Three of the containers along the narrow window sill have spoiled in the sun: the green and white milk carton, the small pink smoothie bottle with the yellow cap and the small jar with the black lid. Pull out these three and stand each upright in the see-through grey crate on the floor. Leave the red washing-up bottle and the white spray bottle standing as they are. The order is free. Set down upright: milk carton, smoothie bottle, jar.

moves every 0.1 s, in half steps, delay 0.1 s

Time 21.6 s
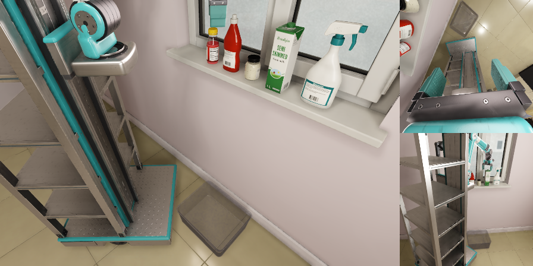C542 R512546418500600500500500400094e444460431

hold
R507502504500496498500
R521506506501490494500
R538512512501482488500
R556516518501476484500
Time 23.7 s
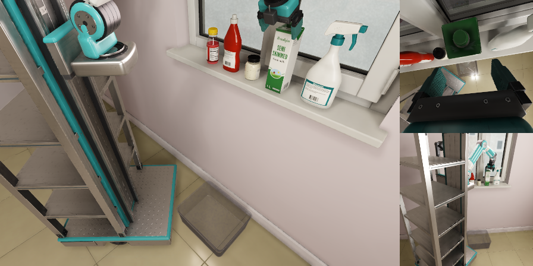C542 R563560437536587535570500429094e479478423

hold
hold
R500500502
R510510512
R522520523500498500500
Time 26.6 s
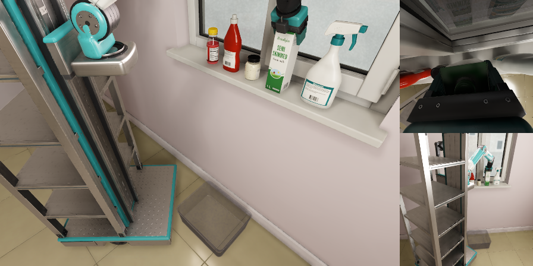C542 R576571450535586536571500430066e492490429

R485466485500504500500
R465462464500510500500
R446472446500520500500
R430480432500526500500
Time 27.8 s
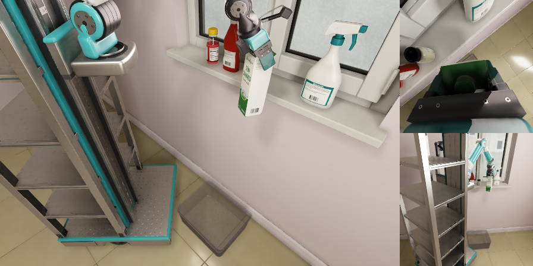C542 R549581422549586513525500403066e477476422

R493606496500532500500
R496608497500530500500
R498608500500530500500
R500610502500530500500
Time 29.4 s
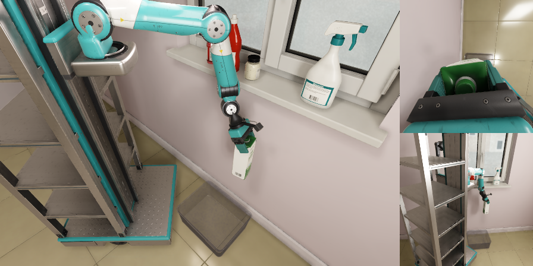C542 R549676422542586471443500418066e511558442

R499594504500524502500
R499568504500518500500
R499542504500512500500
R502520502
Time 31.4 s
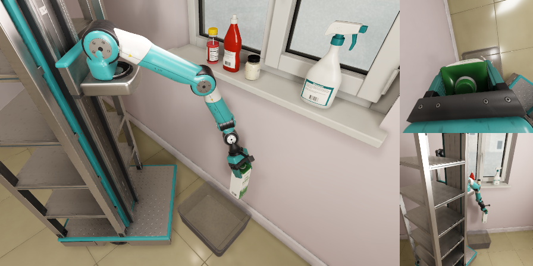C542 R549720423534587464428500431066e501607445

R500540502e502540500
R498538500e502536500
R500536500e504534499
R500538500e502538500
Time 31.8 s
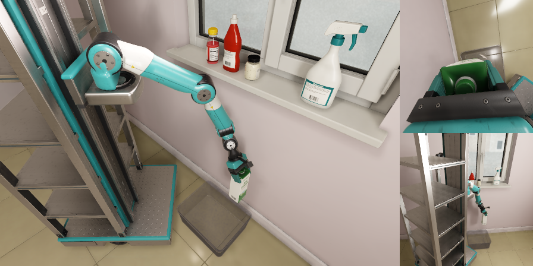C542 R549730423534587464428500431066e501616445

R500538502e502536500
R500540500e502540500
R500542500e502542500
R500542500e500542500
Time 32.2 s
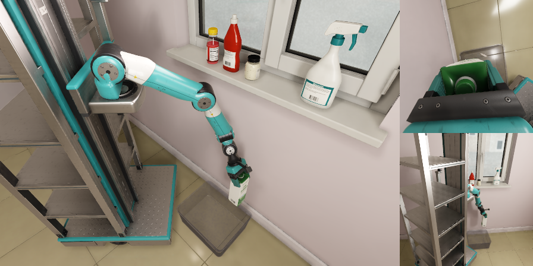C542 R549739423534587464428500431066e501625445

R500540502e502538500
R500536502e504536501
R500540500e502538500
R500542500e500542498
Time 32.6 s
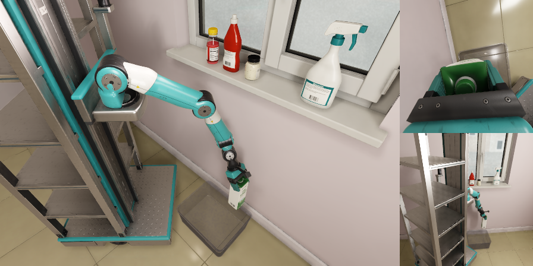C542 R549748423534587464428500431066e501634445

R500540500e502540500
R500540500e502540500
R500540500e502538500
R498540500e502538500
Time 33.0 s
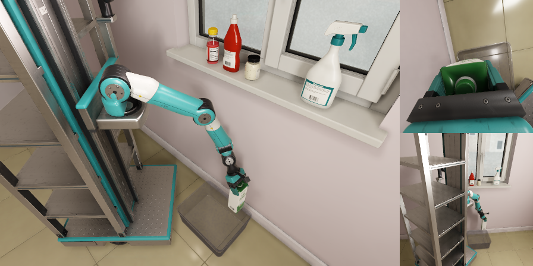C542 R549757423534587464428500431066e501644445

R500540502e502538500
R500538502e502538500
R500536502e504534501
R500528500e508524500
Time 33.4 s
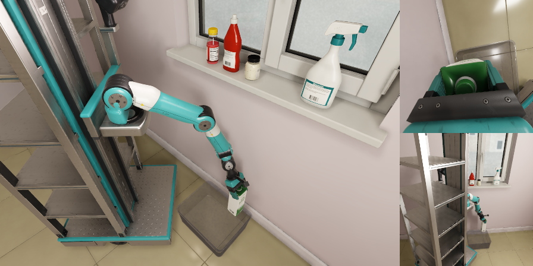C542 R549767423534587464428500431066e501653445

R500520500e508516500
R500510500e504512499
hold
hold
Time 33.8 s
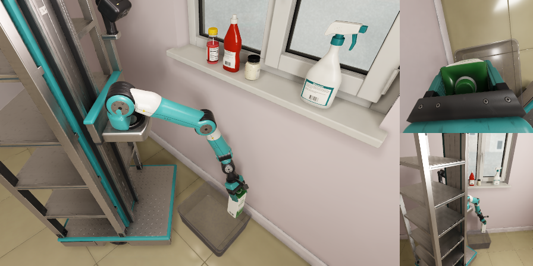C542 R549772423534587464428500431066e502657445

hold
hold
hold
hold
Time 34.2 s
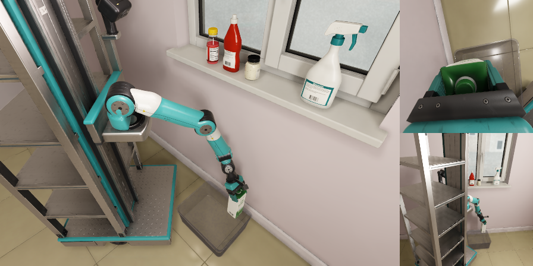C542 R549772423534587464428500431066e502658445

R500506500e502504500
R500518500e502516500
R500530500e502528500
R500538500e500538500
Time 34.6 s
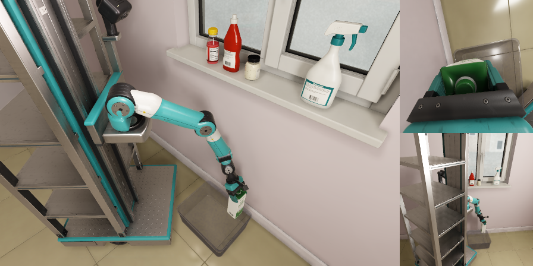C542 R549774423534587464428500431066e502660445

R500550500e496552499
R500552502e494554499
R502544502e498544500
R500538500e502536500
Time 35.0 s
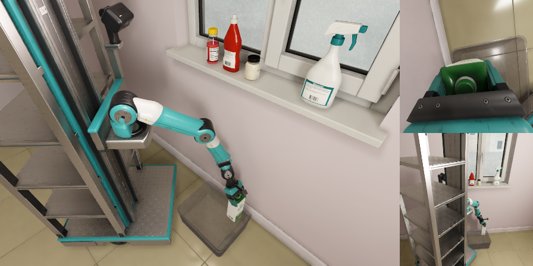C542 R549785423534587464428500431066e501671445

R500538500e504536499
R500542500e502540500
R500542502e502542500
R498542502e500542500
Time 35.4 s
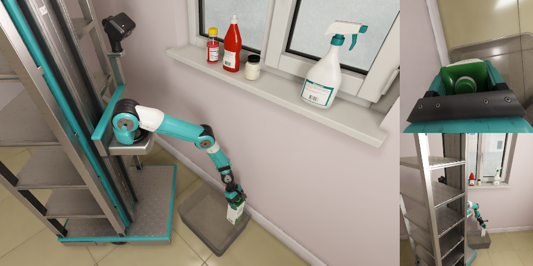C542 R549794423534587464428500431066e501680445

R500538500e500538500
R500538500e502536498
R500536500e504536499
R500538500e502538500
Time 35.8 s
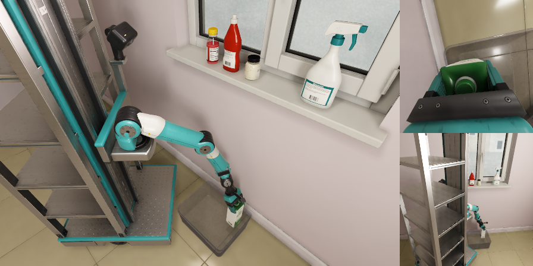C542 R549803423534587464428500431066e501689445

R500536500e502534500
R500530500e508526502
R500516502e510512502
hold
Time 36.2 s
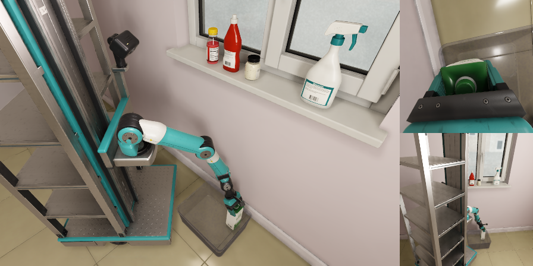C542 R549811423534587464428500431066e502697445

R502498500
hold
hold
hold
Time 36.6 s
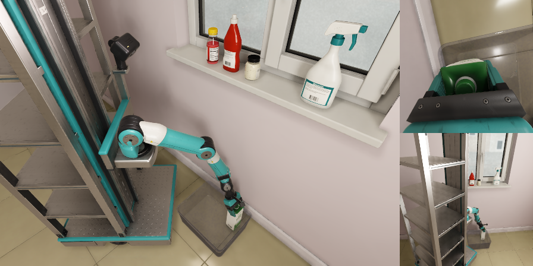C542 R549812423534587464428500431066e502698445

hold
R500504502
R500508502
R498510500
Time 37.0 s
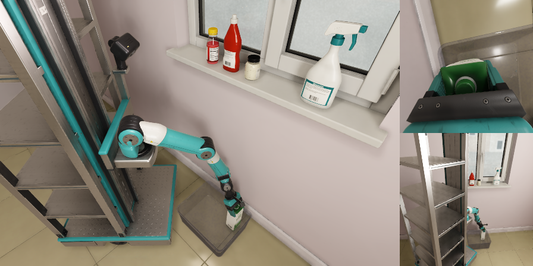C542 R549812423534587464428500431066e502698445

R500508500
R500510500
R500498500
hold
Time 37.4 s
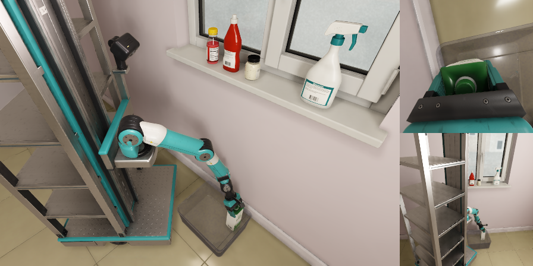C542 R549814423534586463428500431066e500701445

hold
hold
R500496502
hold
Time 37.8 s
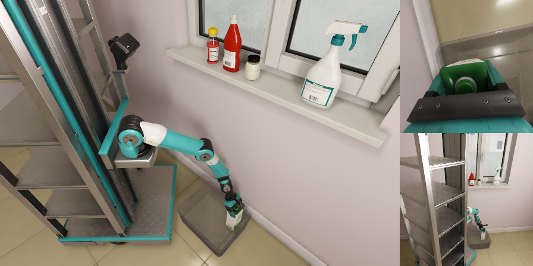C542 R549814423534587464428500431066e501701444

R500500500500500500520
R500500500
hold
hold
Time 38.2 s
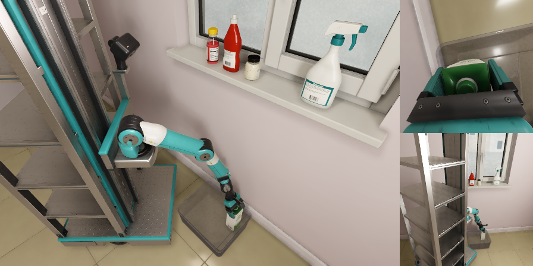C542 R549814423534587464428500431086e501701445

hold
R500486500
R498464502
R497434504
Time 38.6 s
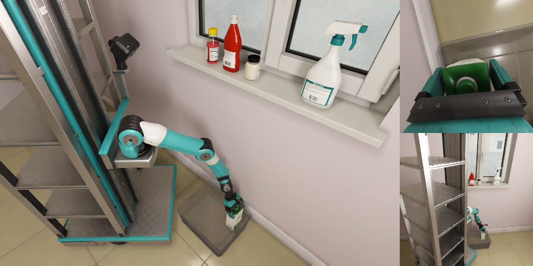C542 R548813423534587464428499431086e501699445

R497414504
R500400502
R498396502
R498398502
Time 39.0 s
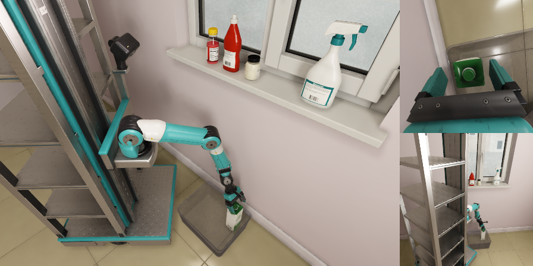C542 R548796424535587464428500431086e509679446

R500400502
R500420500
R500440500
R500468500
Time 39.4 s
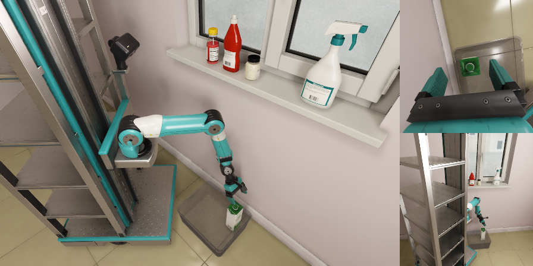C542 R548775424535587464428500431086e511658447

hold
R500500500
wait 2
R500494500e500494500
R500480500e500480500
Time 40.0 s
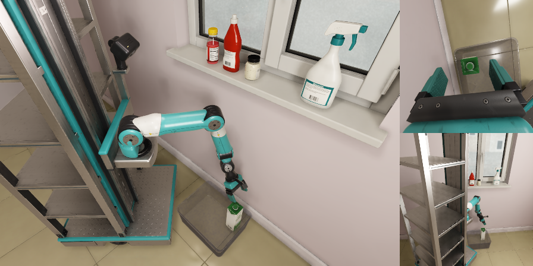C542 R548771424534587464428500431086e511653447

R500464500e500464500
R500450500e500452500
R500444500e500444500
R500448500e500448500
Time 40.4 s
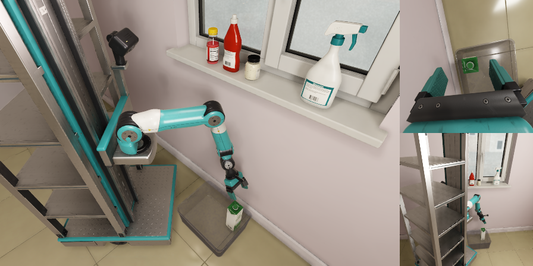C542 R548764424534587464428500431086e511646447

R500452500e500452500
R500458500e500458500
R500466500e500466500
R500484500e502482500
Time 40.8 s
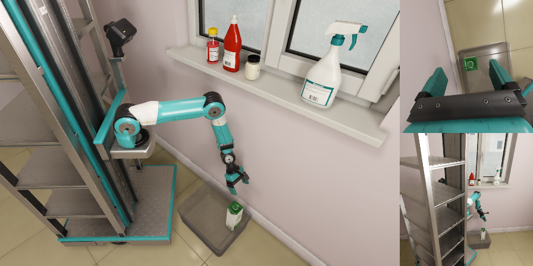C542 R548753424534587464428500431086e511635447

hold
hold
hold
hold
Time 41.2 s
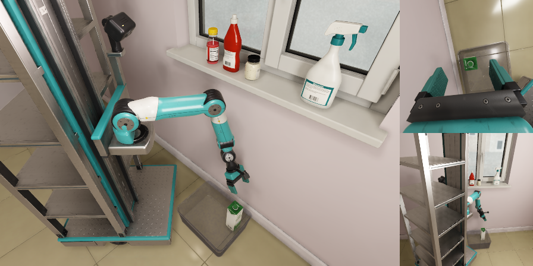C542 R548751424534587464428499431086e511634447

R492480507500496498500
R485458515500490500500
R479432524500482500500
R471416529500476500500
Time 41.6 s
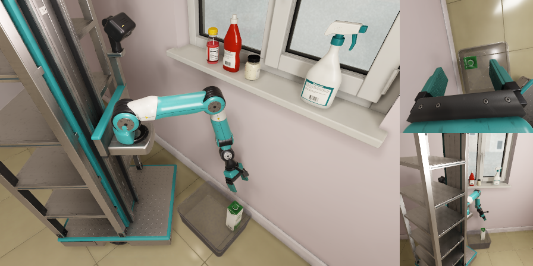C542 R546747425536587465430500428086e511629448

R467406530500476500500
R467402530500476500500
R467400532500476500500
R466402534500476500497
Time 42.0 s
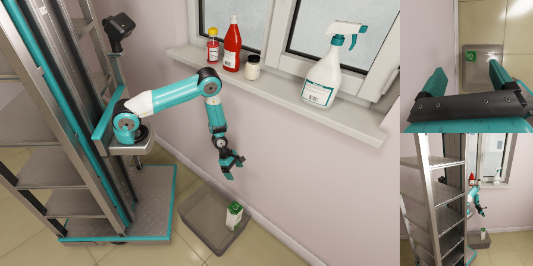C542 R539727432542586472444500417086e505608451

R467402532500476502500
R467402532500476502500
R467402532500476500497
R466398536500476500500
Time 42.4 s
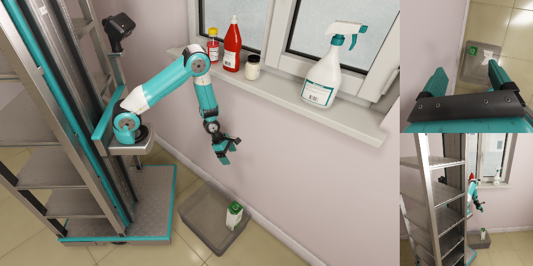C542 R532705439546587480460500408083e494586452

R466400534500476500497
R466402534500478500500
R468404534500478502497
R466400536500476502500
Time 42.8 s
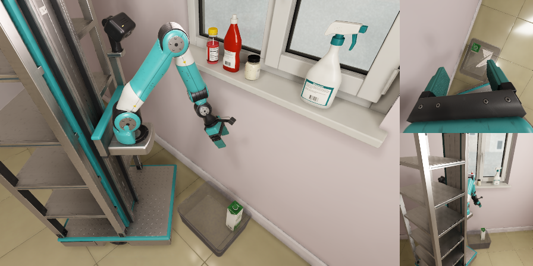C542 R524684446549586488477500403077e475567450

R468398536500476500497
R470402537502476500500
R468400536500476500497
R467400538500476500500
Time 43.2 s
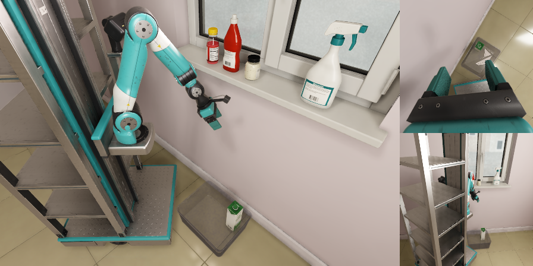C542 R517662454550587497495500400071e450554444

R471402539500476500497
R473400539500474500500
R475402542500476500497
R476400544500476500500
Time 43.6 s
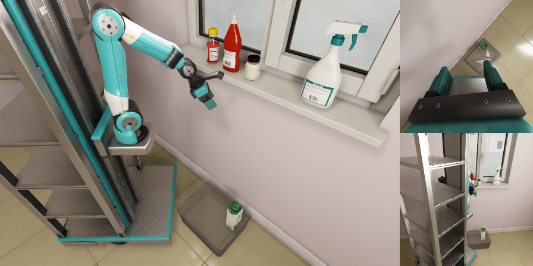C542 R510640463550586507514500401065e428550436

R480400549500476500500
R485404552500476502500
R488406555502476502500
R490406557502478500500
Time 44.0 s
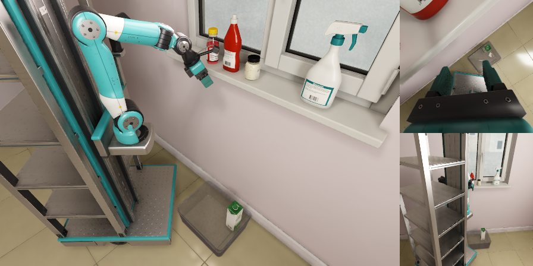C542 R505619473548587515531499405062e417550430

R494408558500480500500
R495408562500478500500
R499412561500480500500
R501412562500482500500
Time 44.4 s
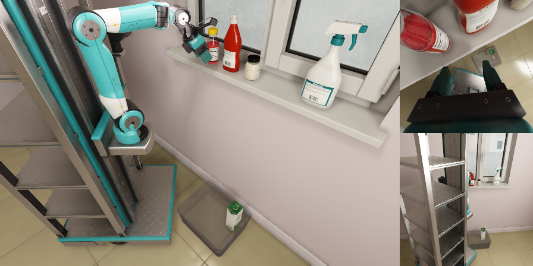C542 R503598486544587523547500412062e418550429

R504420558500484500500
R505430552502484498500
R504450538502488498500
R503468523500494500500
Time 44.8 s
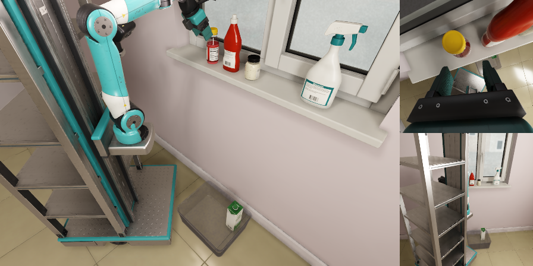C542 R504580498541587529558500418062e424549434

R503482513
R503492507500498500500
hold
hold
